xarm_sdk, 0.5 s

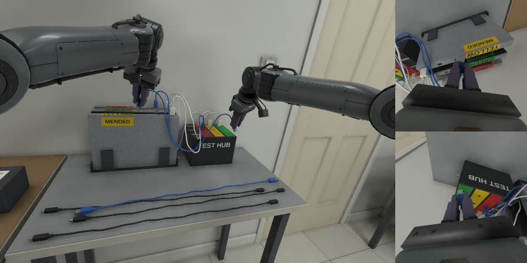R 496 -219 188, 45 -7 -89, -37 89 -26, 14. L 498 145 268, 45 8 -89, 37 89 26, 14. Base. Camera -144 156 405, 89 -30 -35, -29 -95 10
right.set_servo_cartesian([496.0, -219.4, 187.8, -164.0, 22.4, -151.2])
right.set_gripper_position(124)
left.set_servo_cartesian([498.0, 144.6, 268.4, 163.5, 22.1, 151.3])
left.set_gripper_position(124)
base.move(0.0, 0.0, 0.0)

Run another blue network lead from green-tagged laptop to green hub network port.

right.set_servo_cartesian([550.7, -213.2, 178.8, -172.6, 37.9, -168.0])
right.set_gripper_position(0)
left.set_servo_cartesian([551.6, 94.0, 263.0, 172.4, 37.6, 168.3])
left.set_gripper_position(0)
base.move(-0.1, 0.0, 0.0)
